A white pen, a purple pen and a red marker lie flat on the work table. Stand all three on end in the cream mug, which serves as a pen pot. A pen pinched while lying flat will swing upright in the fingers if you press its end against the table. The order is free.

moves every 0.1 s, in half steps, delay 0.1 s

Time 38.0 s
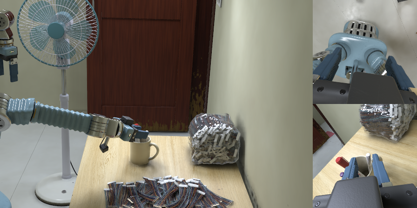C521 R496684654565538566566514427032e381647600 L358655708500600500572500431094e288635709

R480478488500498502500e488518450
R478476488e497542416
R476464480500500500540e499562394
R470450468502500498540e497574390
R462440458500500498540e493574402
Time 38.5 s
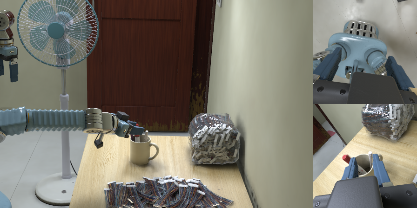C521 R491678651564538566567515427041e378653587 L358655708500600500572500431094e288635709

R456440452500500498540e493570418
R456444454500502500532e492560436
R462456462e494546456
R474470476e498528476
R486484488e500514490
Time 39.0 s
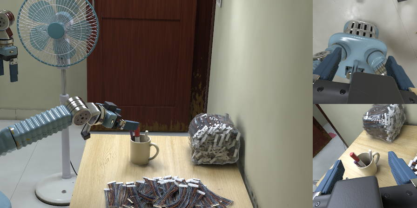C521 R482666640565537566566515426094e375668568 L358655708500600500572500431094e288635709

Re502506498
hold
hold
hold
hold
